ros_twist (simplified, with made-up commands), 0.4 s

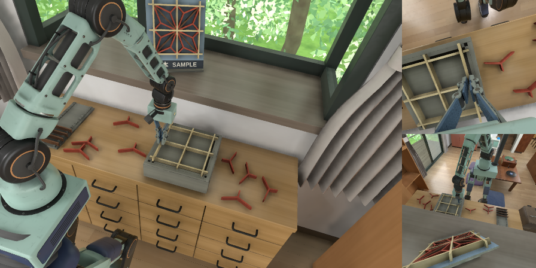R 473 -181 127, 0 0 -100, -1 100 0, 5. Base. Camera -269 -451 934, 71 11 -69, 26 -96 12

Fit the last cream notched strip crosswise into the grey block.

twist: {linear: {x: 0.002, y: 0.000, z: -0.021}, angular: {x: 0.00, y: 0.00, z: 0.00}}
gripper: {position: 0.000}
cmd_vel: {linear: {x: 0.000, y: 0.000}, angular: {z: 0.000}}
